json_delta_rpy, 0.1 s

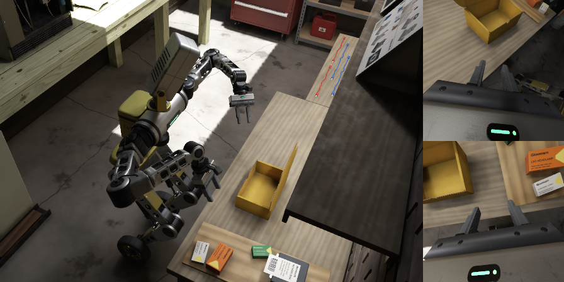R 412 -234 150, 43 0 -90, -1 -100 0, 60. L 368 206 158, 44 -63 -64, -82 -58 0, 35. Base. Camera 738 -1130 1347, -26 67 -70, 91 41 5

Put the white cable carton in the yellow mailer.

{"right": {"position": {"x": -0.9, "y": 0.4, "z": 0.2}}}
